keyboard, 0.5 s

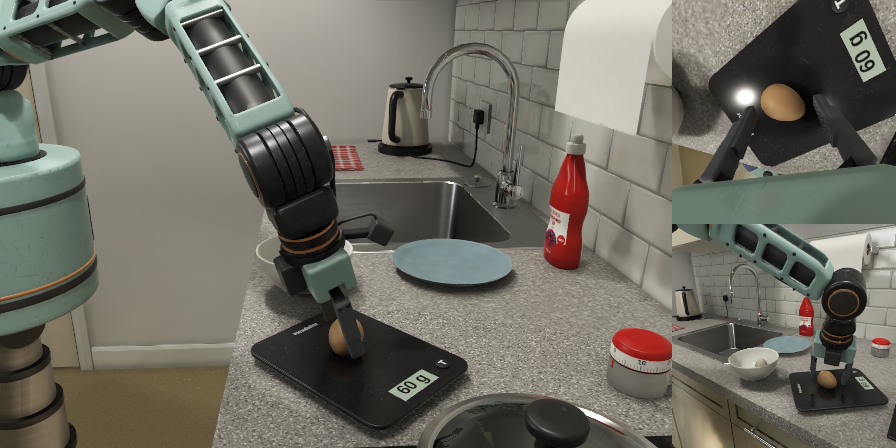R 7 339 603, 25 94 23, 40 12 -91, 67. Camera 387, 0 32 95, 100 0 0

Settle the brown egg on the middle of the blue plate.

> r14 s1 k7 q31 l5 z4
